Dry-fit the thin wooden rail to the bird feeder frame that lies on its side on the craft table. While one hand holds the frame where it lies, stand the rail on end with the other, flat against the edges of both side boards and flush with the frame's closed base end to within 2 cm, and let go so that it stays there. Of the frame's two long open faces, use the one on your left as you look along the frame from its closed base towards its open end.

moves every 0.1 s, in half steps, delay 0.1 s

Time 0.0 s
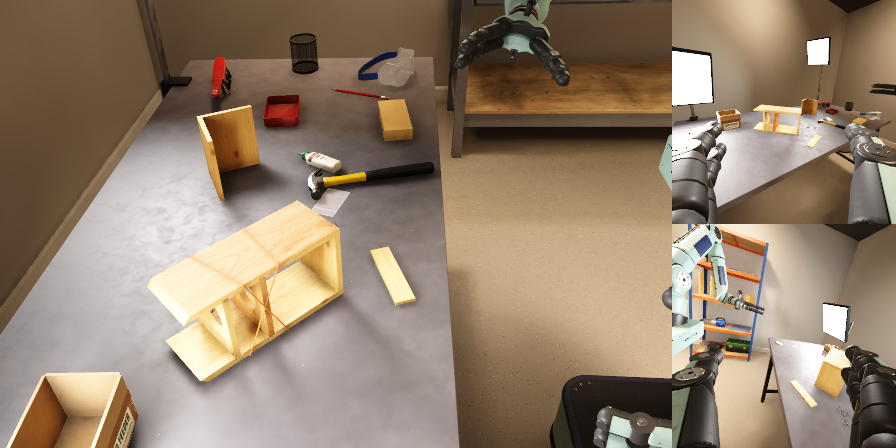C537 R572619513469507405406483529152t500408677i515590678m485590678e644543563 L572625347422507562562488578152t500592677i515409678m485409678e648534309

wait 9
R499500498 L498500501
R495502494504506499500t500504500i500497500m500497500 L488502505497500503500t500496500i500504500m500504500
R489506486507514496500t500507500i500493500m500493500 L475506510492502506500t500493500i500508500m500508500
R481508480512524495500t500510500i500490500m500490500 L459510513488502510500t500490500i500510500m500510500
R474512472515532493500t500510500i500490500m500490500 L447514518485502513500t500490500i500510500m500510500
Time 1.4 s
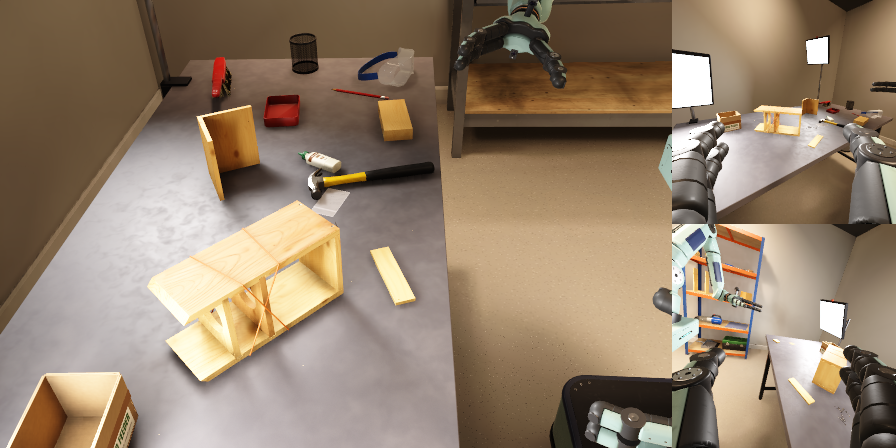C537 R570620511463511408408483535148t500414677i515584679m485584679e646539559 L568626349423507563563493578148t500586677i515416678m485416678e645536308

R472514469516534492500t500509499i500490499m500490499 L444516520483504514500t500491500i500510500m500510500
R472516469518534490500t500507499i500490499m500490499 L442514521483504514500t500493500i500510500m500510500
R472516472517534489500t500506500i500490500m500490500 L441514520483502514500t500494500i500510500m500510500
R472516472515534487500t500506500i500490500m500490500 L443514519483502514500t500494500i500511500m500511500
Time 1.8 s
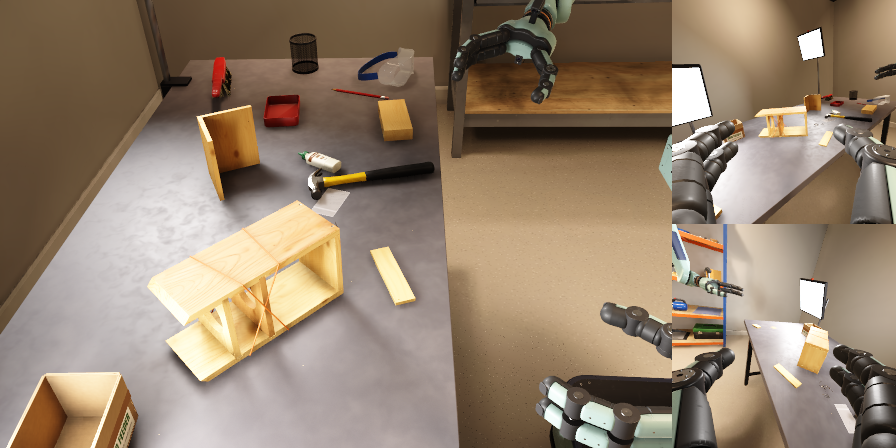C537 R563623505443524421418483554123t500425676i515571678m485571678e649530551 L556629353424506564565509576124t500575677i515429678m485429678e638542305

R473516470514534489500t500507500i500489500m500489500 L446514516485502513500t500493500i500511500m500511500
R474516472514532489500t500508500i500489500m500489500 L447512515485502513500t500493500i500511500m500511500
R476516473511528488500t500508500i500489500m500489500 L453512515486502511500t500492500i500511500m500511500
R477514475510526490500t500508500i500489500m500489500 L457510514488502510500t500492500i500511500m500511500
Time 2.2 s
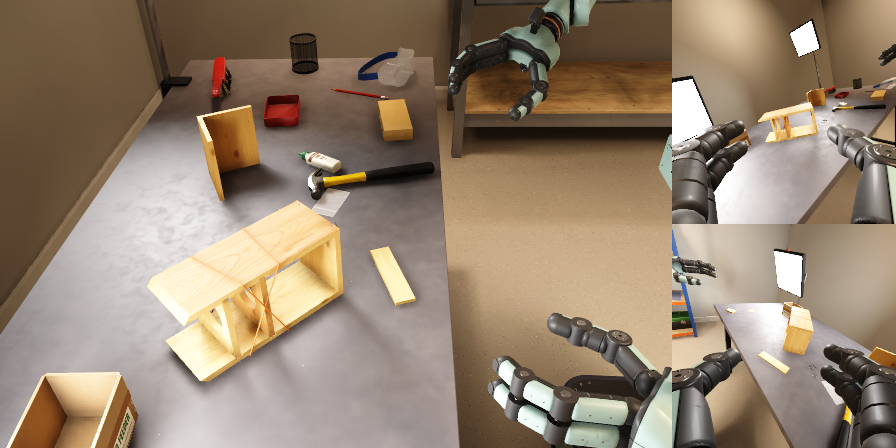C537 R557627500429536439431484571101t500434677i515558678m485558678e650525544 L544632357425505565565525572102t500567677i515442678m485442678e630547304

R478514477510524490500t500508500i500488497m500488497e492482465 L459510513488500510500t500491500i500511500m500511500
R479512478508524488500t500509500i500488492m500488492e485480460 L460510512488500510500t500491500i500511500m500511500
R479512478507524489500t500509500i500489488m500489488e481482461 L462510510489502509500t500491500i500512500m500512500
R481514480507524489500t500509500i500495493m500495493e478486461 L462510510489502509500t500491500i500505500m500505500
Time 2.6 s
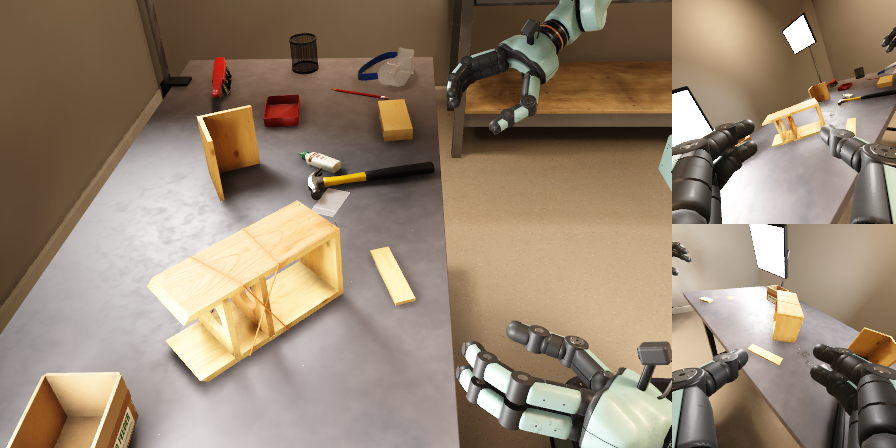C537 R552630495423545455443485581075t500444677i515542672m485542672e647521537 L535634360425505566563536569078t500556677i515456678m485456678e625552303

R480516482505524488500t500509495i500496492m500496492e477488459 L462510510489502509500t500491500i500505500m500505500
R480514482505522488500t500510490i500496493m500496493e478490461 L462508510489502509500t500490500
R482514481504522489500t500511486 L465508511489502509500t500499500i500501500m500501500
R484512484504518492500t500509491i500500499m500500499 L474506509491500508500t500494499i500506499m500506499
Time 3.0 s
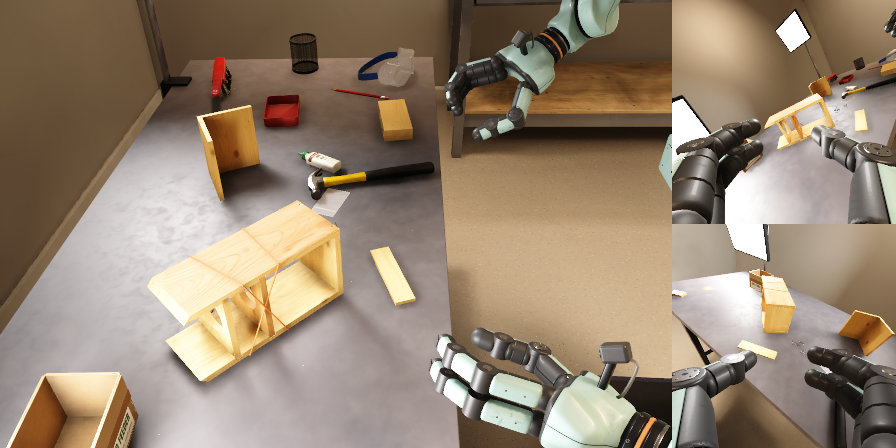C537 R548634491421553469456486588055t500457670i515535662m485535662e641519529 L527636362426505567562545564061t500545677i515461678m485461678e620556304

R490506490503512495500t500506500i500497499m500497499 L482504507494500505500t500497500i500501500m500501500
R493504495502508496500t500497502i500500499m500500499 L487502503t500495500
R495504497502508496500t500499496i500500499m500500499 L490502503497500503500t500497500i500498500m500498500
R493504495502508496500t500499497i500502501m500502501 L490504503497500503500
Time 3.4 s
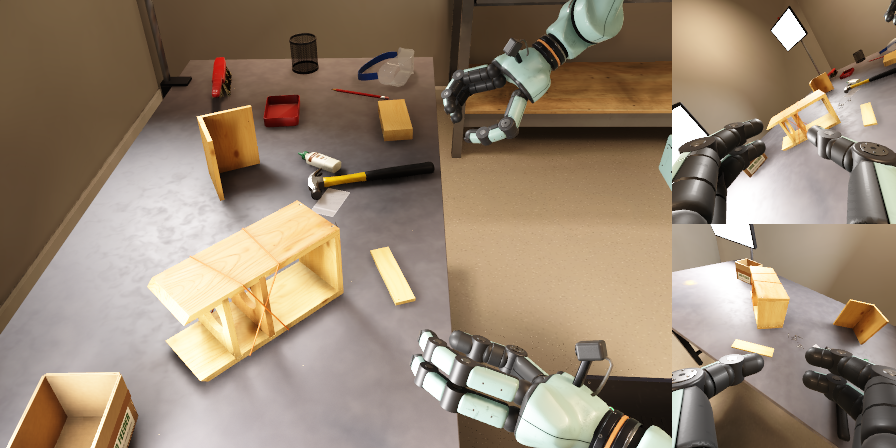C537 R545636489421557477463486592048t500462665i515534660m485534660e639519525 L523637364426505567560550562055t500541677i515463678m485463678e618557304

R494504492500506497500t500501496i500501500m500501500 L490504503497500503500
R495506494500506497500t500501498 L490502503497500503500
R495508494502506496500t500501498e487496472 L490502503497500503500
R495506494502508496500e487490456 L490502503497500503500
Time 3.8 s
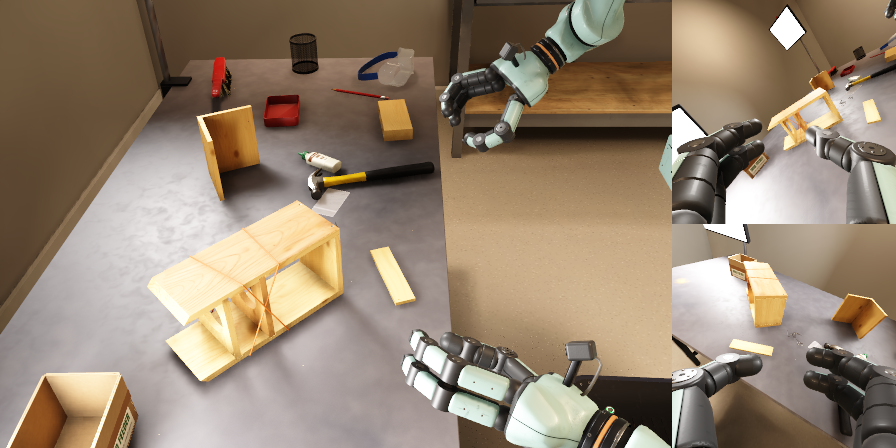C537 R544637488422559481467487593049t500464660i515535660m485535660e637518521 L521638364426505567559553561055t500540677i515462678m485462678e616559304

R492502494502508496500t500500499e490488446 L488504502497500503500
R492504494502508496500e490488441 L487504503495502504500
R492506494499508496500e488490435 L487502503495502504500
R492506494499508496500e490490431 L488502505495500504500
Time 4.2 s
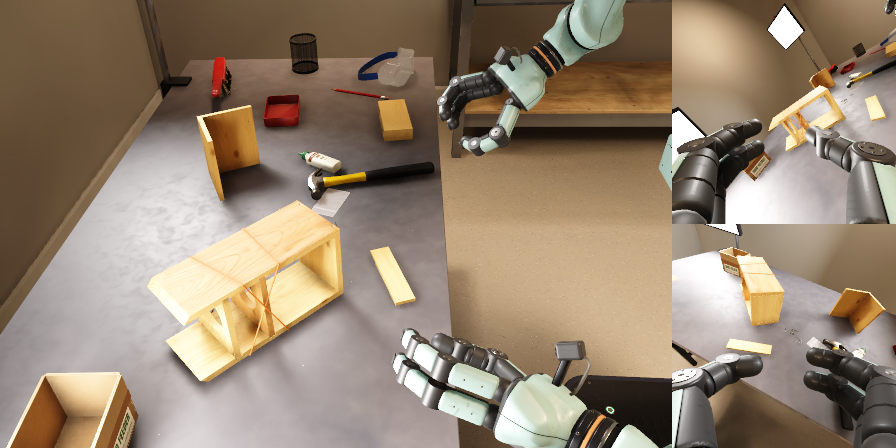C537 R543638487423562485472487595048t500464659i515535660m485535660e634516509 L518639365427505568558556559055t500540677i515462678m485462678e614560304

R494506492502508496500e493492431 L488504505495500504500
R494506492502510496500e493496431 L485504504
R492506494502510496500e495498431 L485502504497500503500
R492506494502508496500e495500434 L485502504495500504500
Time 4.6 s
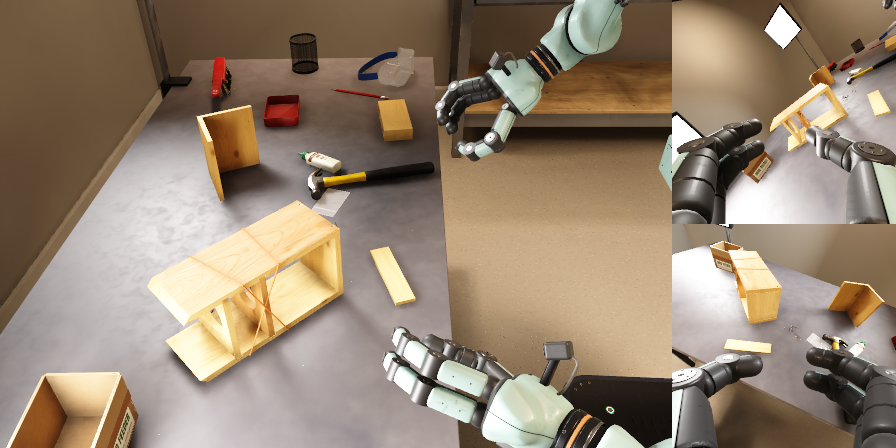C537 R541640485424564490477488597048t500464659i515535660m485535660e632515495 L515639366427505568557559557055t500540677i515462678m485462678e612562305

R492506494502508496500e496500436 L487504503495500504500
R490508490502512493500e496504420 L483504504494502505500
R484512484501518492500e495512390 L472508507491502508500
R481516480501522489500e497522373 L465508511489502509500
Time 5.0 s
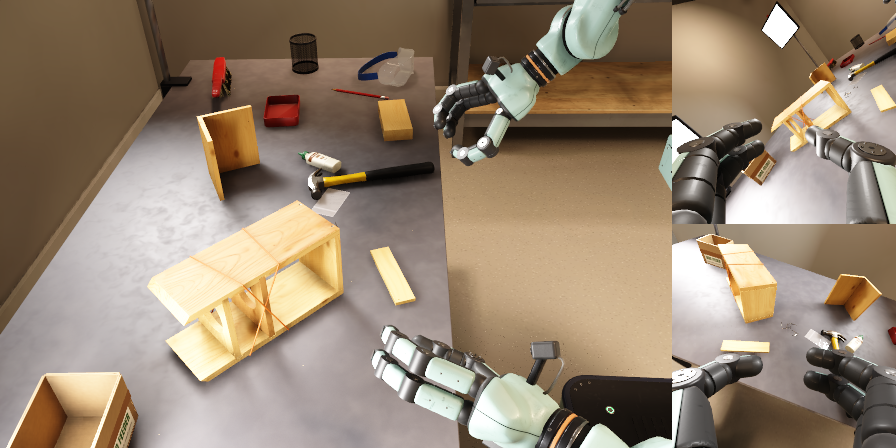C537 R539641484426567496484488598048t500464659i515535660m485535660e631516478 L511640367427505568555563554055t500540677i515462678m485462678e610564305

R477520478501526486500e498532372 L459510513488502510500
R474524478499530483500e496538382 L453512515485502513500
R471526474499534483500e490542402 L449512516483502514500
R470526473499534483500 L446512516483502514500
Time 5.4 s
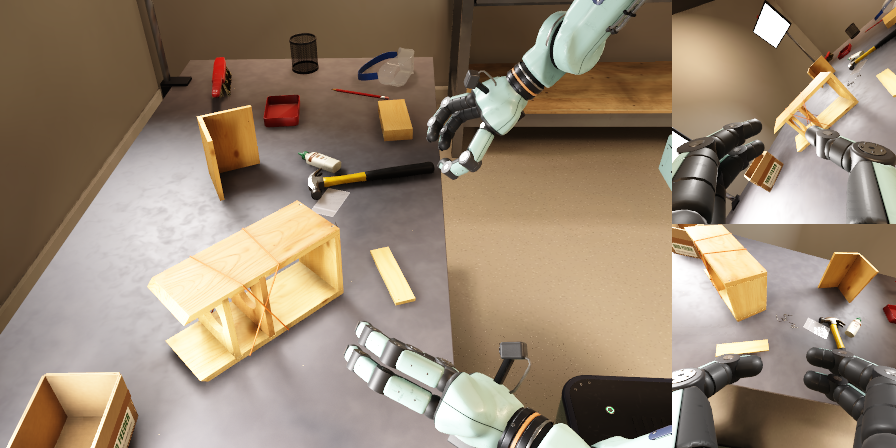C537 R534646479435575510502489599048t500464659i515535660m485535660e629524454 L502643370428506569550573546055t500540677i515462678m485462678e603569308

R473528473496534483500 L449512516483502514500
R473528476493534482500 L449512516483502514500
R472530479493534482500 L450512518483502514500
R472530479492534484500 L451512517483502514500
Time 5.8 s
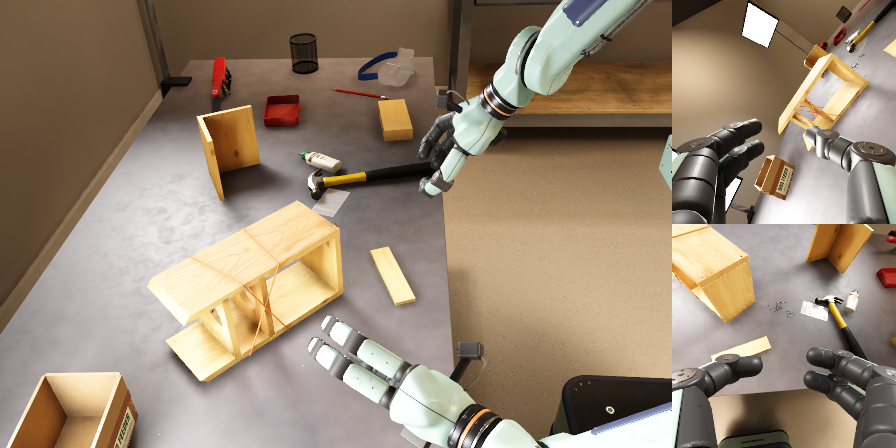C537 R528652474449583522526491596048t500464659i515535660m485535660e622530450 L491646373429507570543583535055t500540677i515462678m485462678e597575311

R475530479492534484500 L453512515483504514500
R476528481489534483500 L453512515484504516500
R475530482487534485500 L454510517484502516500
R476530483489532486500 L456512518483502514500
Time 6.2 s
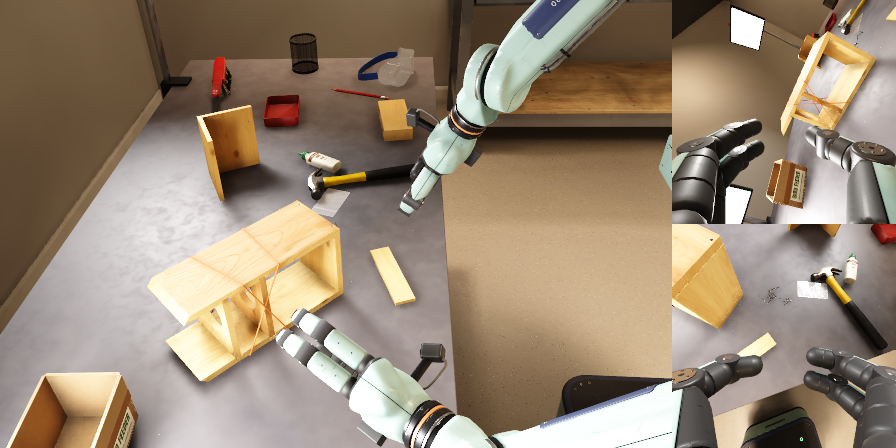C537 R523659470466590527549492587048t500464659i515535660m485535660e610536459 L481648377431507572534591524055t500540677i515462678m485462678e590582316

R479530484487532487500 L456510518483502514500
R479528484484534487500 L457510517483502514500
R480530485484534487500 L460510517483502514500
R481530490484532490500 L460508517483502514500
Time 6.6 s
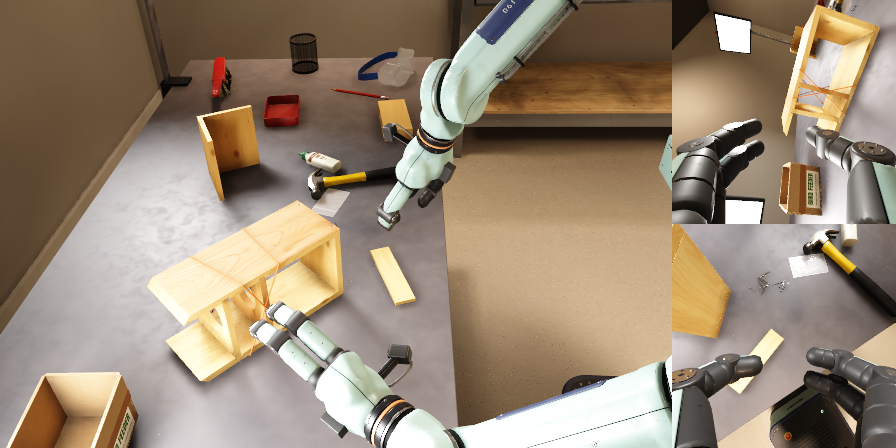C537 R519665466482595525568495573048t500464659i515535660m485535660e597546471 L471651381431509572524596511055t500540677i515462678m485462678e585587321

R483530488482532491500 L461508516484502516500
R485530489482532491500 L463508518484502516500
R485532491482534491500 L462508520485502513500
R488532492482534494500 L464508522485502513500
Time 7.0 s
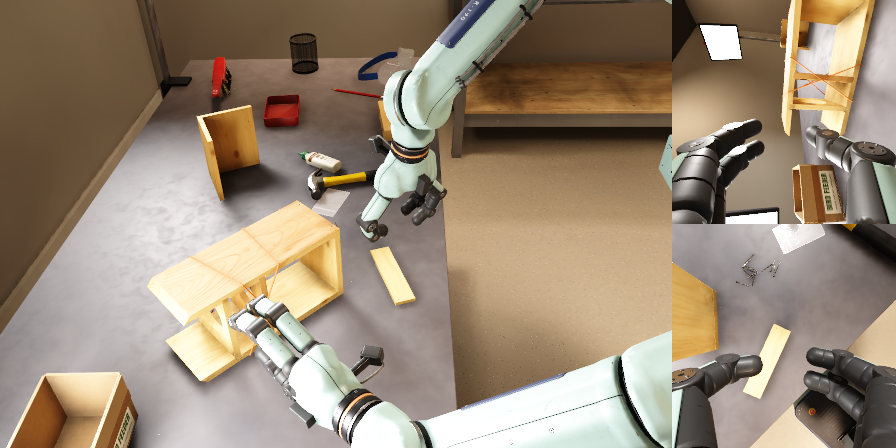C537 R515672463493598516584497554048t500464659i515535660m485535660e587557484 L463652385432509573513599499055t500540677i515462678m485462678e580593327

R489530493482532494500 L461508525488502510500
R489530493482532497500e476546556 L456510531
R491534495485528497500e481546552 L455508534
R493536498489520499500e484542537 L464506532
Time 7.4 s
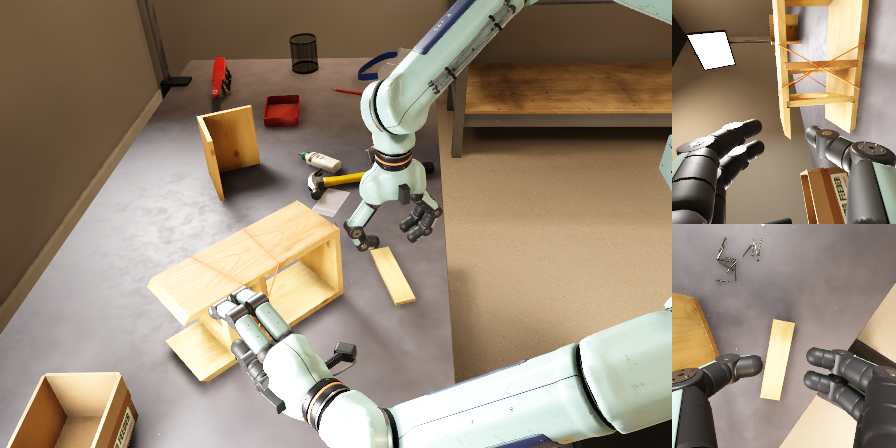C537 R513679462499600504595499532048t500464659i515535660m485535660e582567494 L454655391433511573507599492055t500540677i515462678m485462678e574599335

R496536495492510499500e488536526 L475504523
R498530494e490528513 L484502516
R499522498e494518505 L490500510
Re497508503
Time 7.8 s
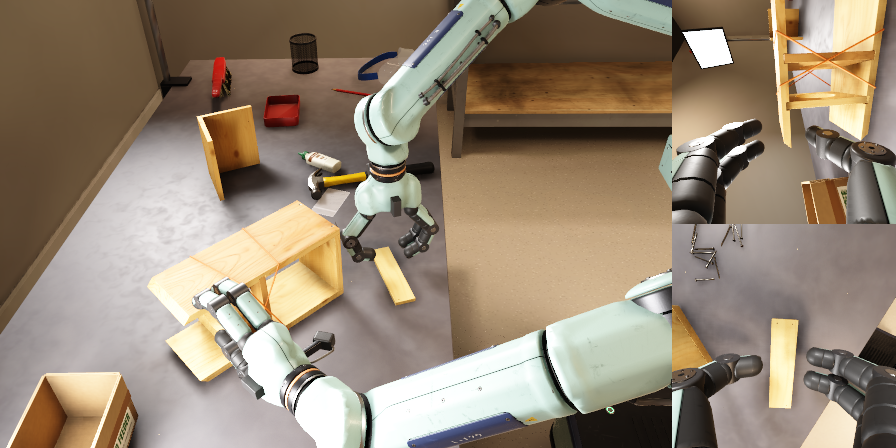C537 R512686461501600500597500526048t500464659i515535660m485535660e580573497 L449655396432511573507599492055t500540677i515462678m485462678e572602340

L499500498
hold
hold
R500502500i500499500m500499500
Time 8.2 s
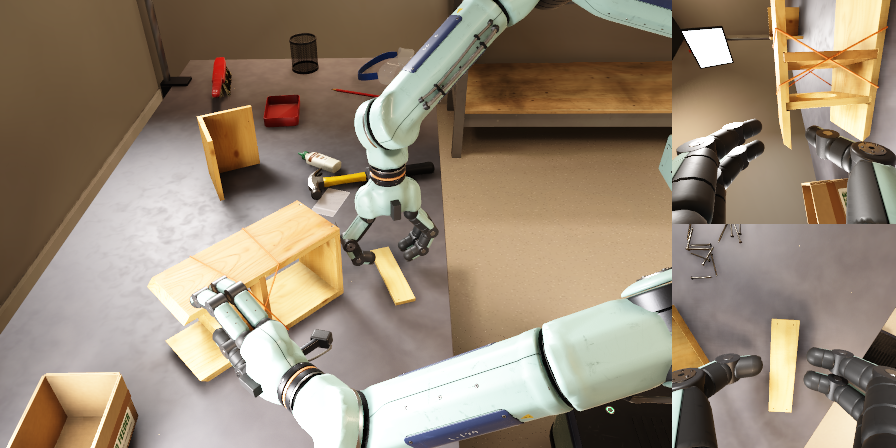C537 R512687461500600500597500526048t500464659i515535660m485535660e580573498 L448656396432511573507599492055t500540677i515462678m485462678e572603340

R502506499t500502500i500498500m500498500e497508505
R502508499t500501500e496510508
R500510500t500501500e496512508
R499510498501500502500t500504498i500497499m500497499e496514508
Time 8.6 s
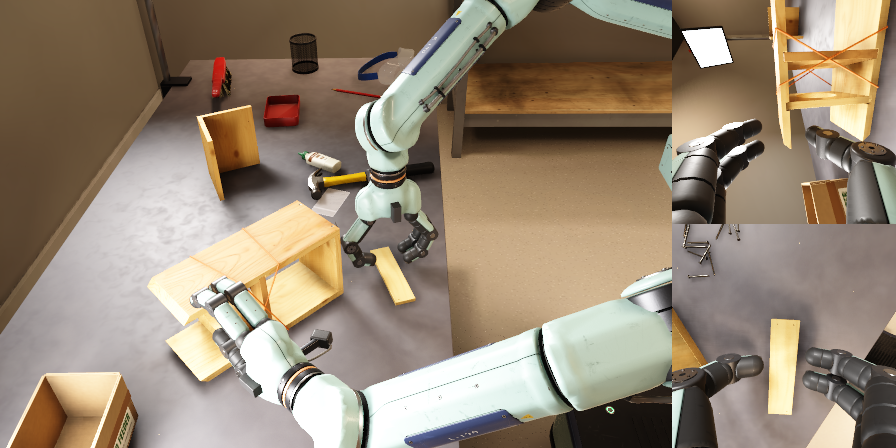C537 R512688461500600500597500526046t500465659i515533660m485533660e580575499 L448655396432511573507599492055t500540677i515462678m485462678e572603340

R500508500t500499501i500499500m500499500e496512508
R500508500t500503499i500498499m500498499e496512508
R500508500t500499500i500501500m500501500e496514508
R500510500e496514508
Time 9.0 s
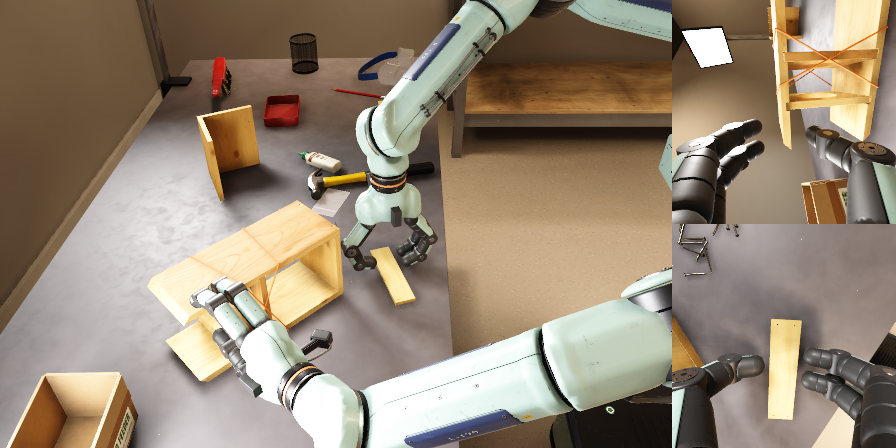C537 R512690461500600500597500526042t500467658i515532660m485532660e579578501 L449655396432511573507599492055t500540677i515462678m485462678e572603340

R500510500e496514508
R500510500e496514508
R500508500e496514508
R500506500e496514508
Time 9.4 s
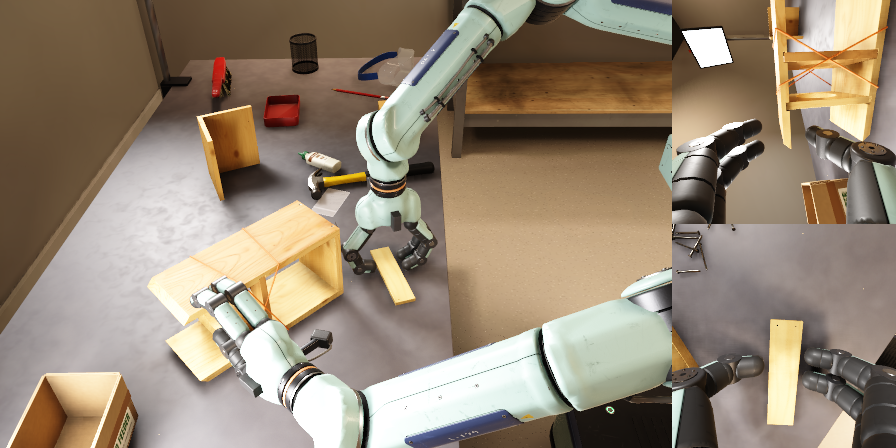C537 R512692461500600500597500526044t500466658i515532660m485532660e578581503 L448655396432511573507599492055t500540677i515462678m485462678e572603340

R500506500e498508504
R501508502
R500508500
R502510499i500500501m500500501
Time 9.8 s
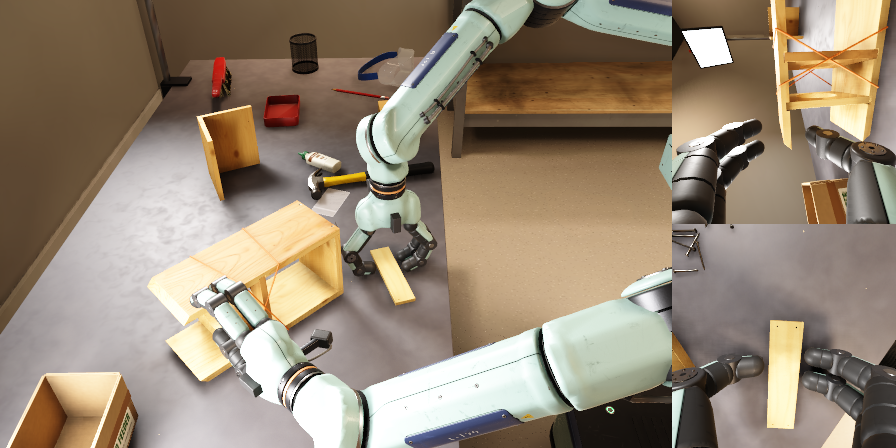C537 R512693461500600500597500526044t500466658i515532659m485532659e578582503 L449655396432511573507599492055t500540677i515462678m485462678e572603340

R500500500
Rt500500501
hold
hold
hold
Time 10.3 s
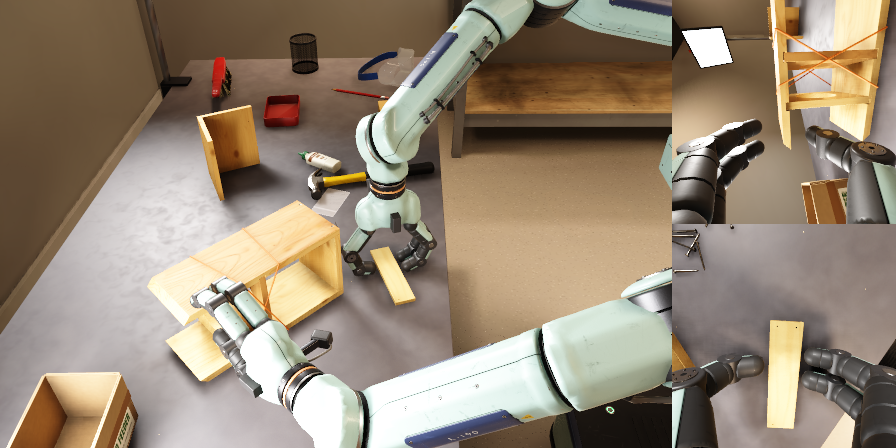C537 R512693461500600500597500526044t500466659i515532660m485532660e578582503 L449655396432511573507599492055t500540677i515462678m485462678e572603340

hold
Rt500505500i500497501m500497501 Lt500496500i500503500m500503500
Rt500506499i500495500m500495500 Lt500493500i500507500m500507500
Rt500506500i500495500 Lt500490500i500510500m500510500
Rt500504500i500495500m500495500 Lt500489500i500511500m500511500
Ri500495500m500495500 Lt500498500i500501500m500501500
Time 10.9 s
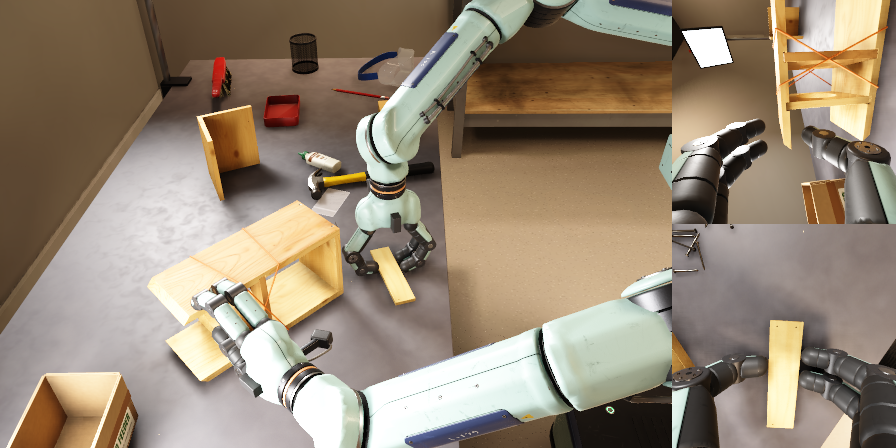C537 R512693461500600500597500526034t500472659i515528660m485528660e578582503 L449655396432511573507599492039t500531677i515470678m485470678e572603340

Rt500498500i500499500m500500501 Lt500495498i500504499m500504499
Rt500500498i500499499m500499499 Lt500497500i500502500m500502500
R500502500t500501498 Lt500499500i500501500m500501500
Rt500504499i500498499m500498499 Lt500497500i500502500m500502500
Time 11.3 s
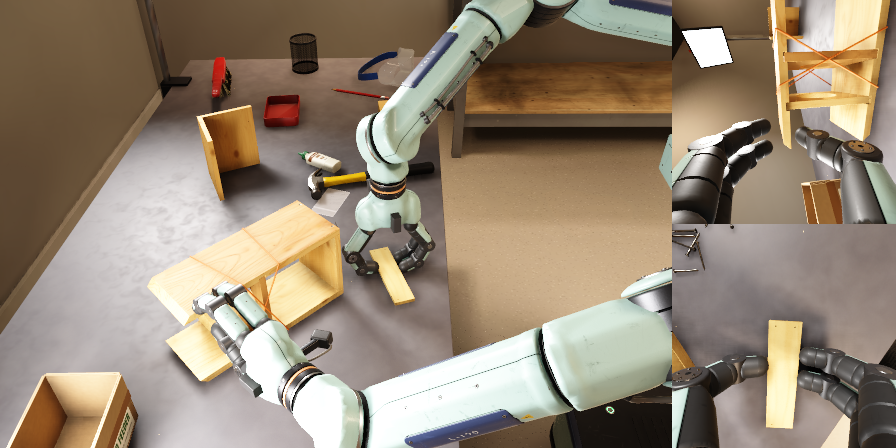C537 R512693461500600500597500526032t500472658i515526660m485526659e578582503 L449655396432511573507599492028t500525676i515475678m485475678e572603340

Rt500503500 Lt500499500i500502500m500502500
Li500501500m500501500
Rm500498500 Lt500496499i500503499m500503499
Lt500501500i500499500m500499500
R500500500 Lt500498500i500502500m500502500
R500498500 Lt500496499i500504500m500504500
Lt500494498i500505499m500505499
R500498500 Lt500502501i500499501m500499501
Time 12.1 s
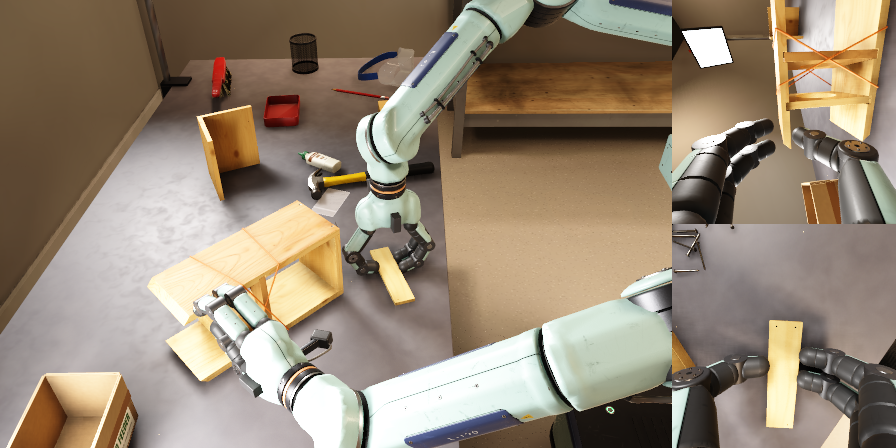C537 R512693461500600500597500526031t500472658i515526660m485526660e578582503 L448655396432511573507599492018t500520675i515479677m485479677e572603340

Ri500497500m500497499
Rt500502499
Li500499500m500499500
R500498500t500503499 Lt500501500
hold
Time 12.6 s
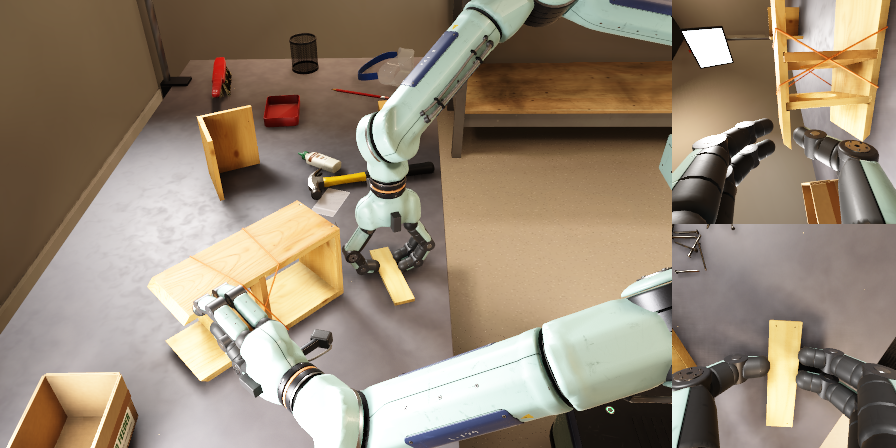C537 R512692461500600500597500526030t500472658i515525660m485525659e578581503 L449655396432511573507599492024t500524677i515477678m485477678e572603340

R502494499
R502490499
R500482500t500504499i500497499m500497500
R499472498501498502500t500505498m500496499
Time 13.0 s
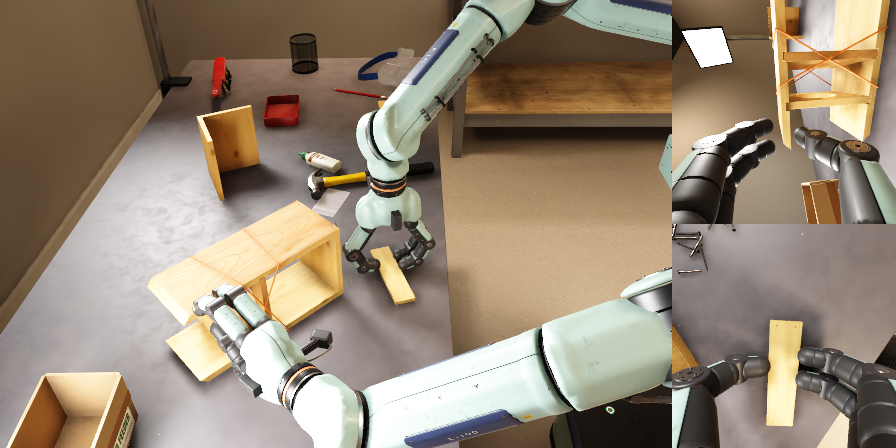C537 R512691461500600500597500526029t500473658i515525660m485525660e579580504 L448655396432511573507599492025t500524677i515477678m485477678e572603340

R498468494505494503500i500496499
R500470490512486505500
R501474489519478510500i500495498
R500472487521474513500
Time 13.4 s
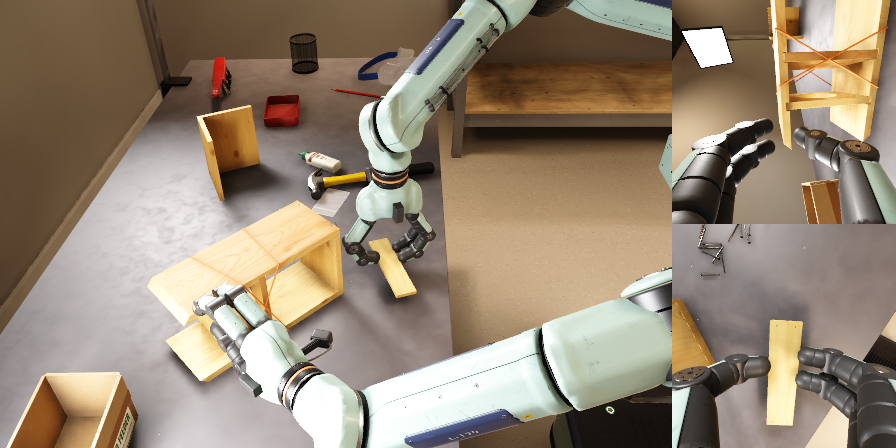C537 R512685459496600506594502533029t500473659i515525660m485525660e580574500 L448655396432511573507599492025t500524677i515477678m485477678e572603340

R499470483523474515500
R499470480522476518500
R498472478524476519500
R498474476523478522500
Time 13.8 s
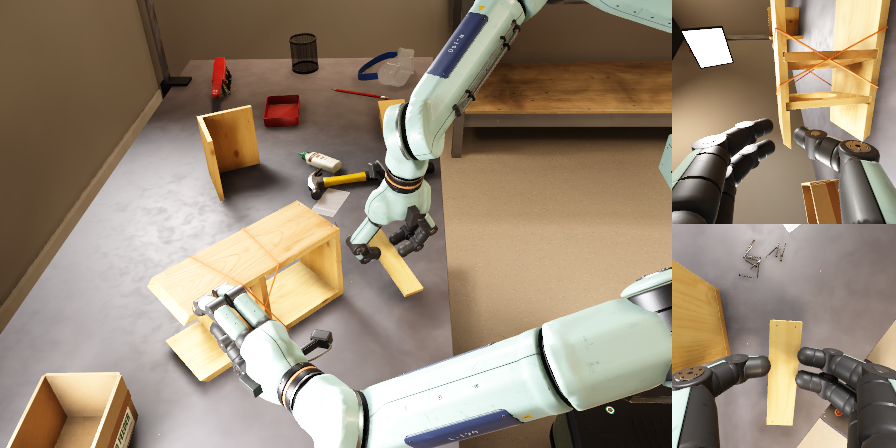C537 R511678456482596520586506551029t500473659i515525660m485525660e582566491 L448656396432511573507599492025t500524677i515477678m485477678e572603340

R496474473523478522500
R494474471523480522500
R496476470525482524500
R495478468524484527500
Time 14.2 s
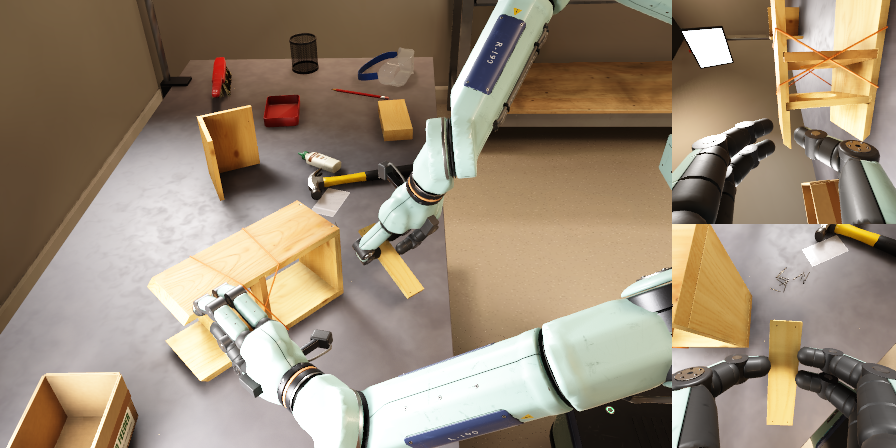C537 R509673451463587532575509565029t500473659i515525660m485525660e586560479 L448655396432511573507599492025t500524677i515477678m485477678e572603340

R493480467524486527500
R491484466526488528500
R489486468526490528500
R488488466526494528500e513524422
